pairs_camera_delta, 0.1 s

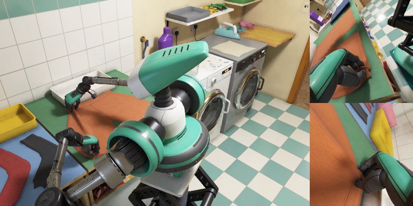R -503 40 1568, -25 65 72, -76 33 -56, 8, tips 15 30 125, 21 57 126, 4 48 126, -12 47 122, -27 49 109. L -302 253 1250, -2 81 59, -62 45 -64, 0, tips 18 -48 120, 22 -62 127, 2 -57 126, -13 -52 122, -28 -53 109. Base. Camera 1791, 0 -83 -55

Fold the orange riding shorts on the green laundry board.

R: position x=+1 y=+3 z=+4 rotation rx=+0.1 ry=+0.2 rz=-0.2 grip=-8 thumb thumb_x=+4 thumb_y=+36 thumb_z=-15 index index_x=-1 index_y=-17 index_z=-9 middle middle_x=+1 middle_y=-9 middle_z=-5 ring ring_x=+0 ring_y=+0 ring_z=+0 little little_x=+0 little_y=+0 little_z=+0 | L: position x=-1 y=+3 z=+2 rotation rx=-0.3 ry=-0.1 rz=-0.1 thumb thumb_x=+3 thumb_y=-30 thumb_z=-19 index index_x=-3 index_y=+29 index_z=-13 middle middle_x=+2 middle_y=+14 middle_z=-7 ring ring_x=+0 ring_y=+1 ring_z=+0 little little_x=+0 little_y=+0 little_z=+0 | base forward=+0 left=+0 turn_left=+0.0
